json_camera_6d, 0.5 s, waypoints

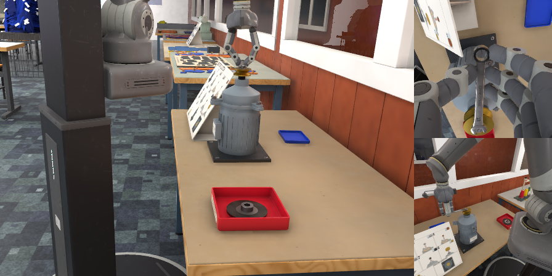R 133 -289 1461, 5 95 30, 99 -2 -11, 7, tips 0 -19 176, 30 14 178, 0 12 177, -30 12 178. Base. Camera 488, 4 -95 -31
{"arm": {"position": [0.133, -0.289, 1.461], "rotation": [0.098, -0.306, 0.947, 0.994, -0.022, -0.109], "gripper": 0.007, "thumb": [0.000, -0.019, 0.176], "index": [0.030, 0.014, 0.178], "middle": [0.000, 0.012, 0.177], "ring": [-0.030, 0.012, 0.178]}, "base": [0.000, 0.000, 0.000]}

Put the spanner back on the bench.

{"arm": {"position": [0.127, -0.292, 1.465], "rotation": [0.063, -0.309, 0.949, 0.996, -0.034, -0.078], "gripper": 0.000, "thumb": [0.000, -0.001, 0.168], "index": [0.030, 0.005, 0.175], "middle": [0.000, 0.005, 0.175], "ring": [-0.030, 0.002, 0.174]}, "base": [0.000, 0.000, 0.000]}
